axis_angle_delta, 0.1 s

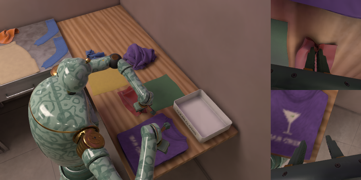R 393 -349 986, 27 0 -96, 49 -86 13, 50. L 471 2 822, -1 29 -96, -100 -2 0, 6. Base. Camera 106 -721 1984, 27 59 -77, 89 -45 -3

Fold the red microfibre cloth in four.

right position: 0.0 0.0 0.0
left position: 0.0 0.6 1.4; rotation: -1.00 0.10 0.01 2.0; gripper: 0.2
base: 0.0 0.0 0.0
